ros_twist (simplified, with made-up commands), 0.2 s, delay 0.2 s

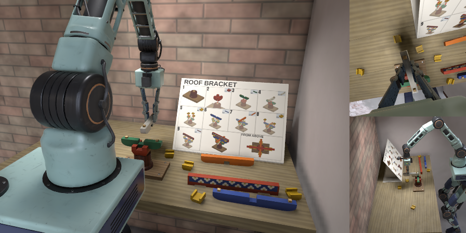R 529 27 179, 0 0 -100, 4 -100 0, 19. Base. Camera -363 -284 524, 91 22 -35, 24 -97 0

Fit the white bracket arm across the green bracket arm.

twist: {linear: {x: -0.114, y: 0.005, z: 0.008}, angular: {x: -0.04, y: 0.01, z: -0.06}}
gripper: {position: 0.011}
cmd_vel: {linear: {x: 0.000, y: 0.000}, angular: {z: 0.00}}
